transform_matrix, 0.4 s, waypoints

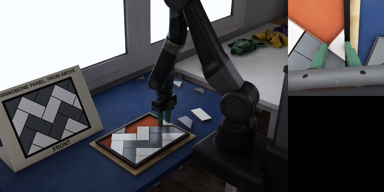R 391 39 36, -1 0 -100, 0 -100 0, 34. Base. Camera -539 1053 903, 63 -61 -47, -70 -72 -1
matrix: 1.000 0.001 -0.007 0.391 0.001 -1.000 0.003 0.039 -0.007 -0.003 -1.000 0.036; gripper: 0.034
base: 0.000 0.000 0.000

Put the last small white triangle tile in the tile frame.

gripper: 0.049
